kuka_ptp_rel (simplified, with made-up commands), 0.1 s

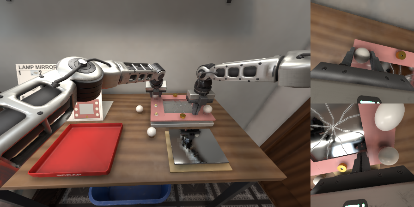R joints 109 20 -126 68 -61 71 30, 552 -155 832, 0 0 -100, 13 -99 0, 3. L joints 99 1 -119 44 93 -58 55, 681 62 845, 50 7 -87, 13 -99 0, 45. Torso joints 287. Base. Head 6 36. Camera 125 9 1177, 81 8 -58, 10 -100 0

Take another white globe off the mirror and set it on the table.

R: GRIP(6.7)
L: PTP_REL {A1 0.08, A2 0.09, A3 -0.01, A4 0.23, A5 -0.04, A6 0.00, A7 0.13}
L: GRIP(29.3)
